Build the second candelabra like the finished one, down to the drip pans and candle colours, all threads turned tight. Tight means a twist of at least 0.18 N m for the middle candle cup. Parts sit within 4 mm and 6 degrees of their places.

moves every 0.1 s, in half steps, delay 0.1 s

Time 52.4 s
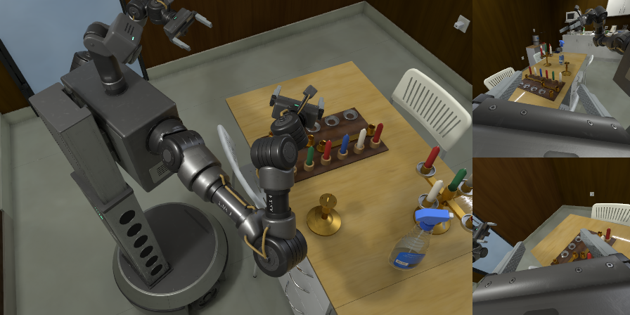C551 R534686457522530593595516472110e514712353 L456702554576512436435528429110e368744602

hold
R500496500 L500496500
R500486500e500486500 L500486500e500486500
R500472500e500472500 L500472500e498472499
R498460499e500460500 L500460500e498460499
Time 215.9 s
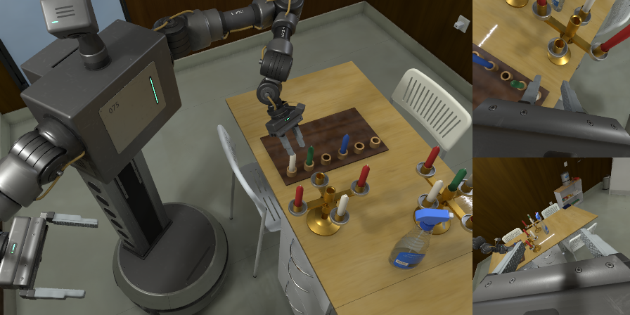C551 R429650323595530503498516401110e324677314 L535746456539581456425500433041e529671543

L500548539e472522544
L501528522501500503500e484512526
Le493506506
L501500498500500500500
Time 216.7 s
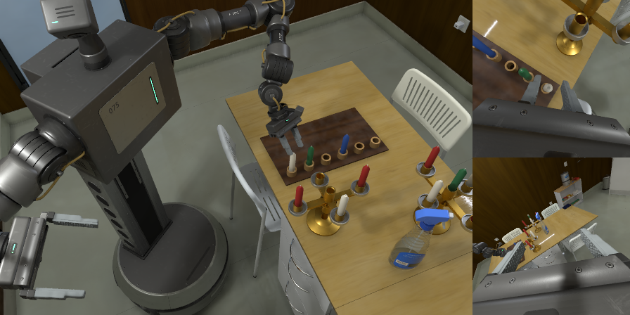C551 R429651323595530503498516401110e324677314 L535756464538582457425500434041e523677553

L501550503
L499550502
L500540500
L500530500
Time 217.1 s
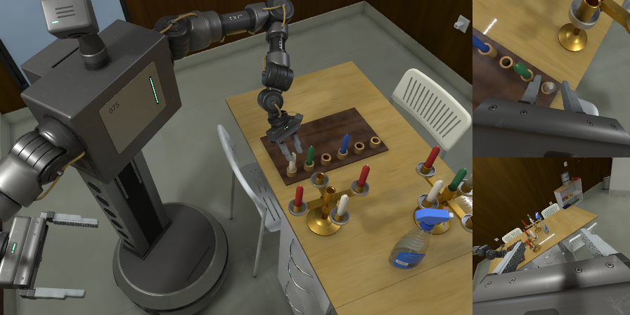C551 R430650323595530503498516401110e324677314 L536766464538582457425500434041e522683553

L500520500
L500512500
hold
hold
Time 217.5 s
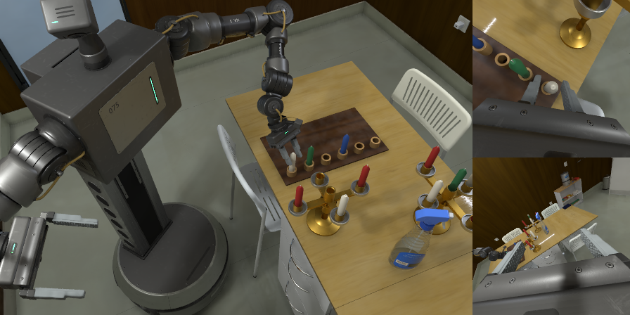C551 R429650323595530503498516401110e324677314 L536771464538582457425500434041e522686553

L500500500
L500500500500500500460
hold
hold
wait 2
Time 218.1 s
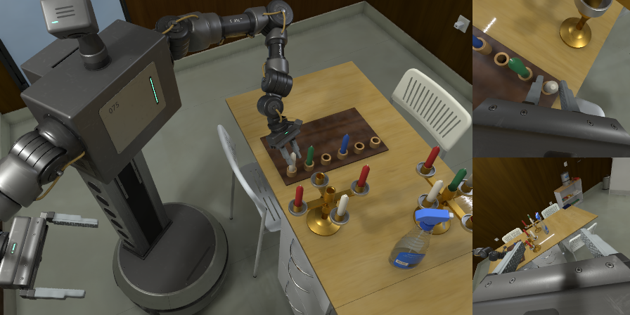C551 R429650323595530503498516401110e324677314 L536771464538582457425500434025e522687553

hold
hold
hold
L500472500
L501442498
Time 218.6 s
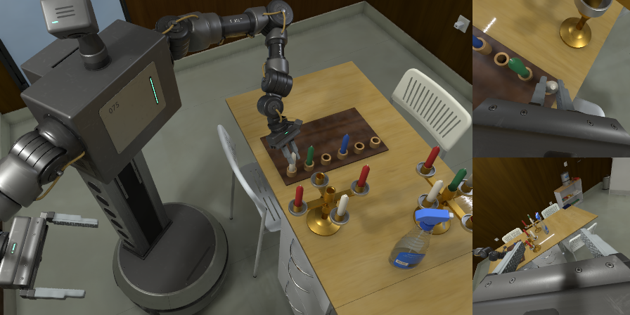C551 R430650323595530503498516401110e324677314 L536771464538582457425500434020e522687553

L501422492500498500500e515450491
L506414481500494500500e526440470
L515412461500492500500
L522418444502488501500
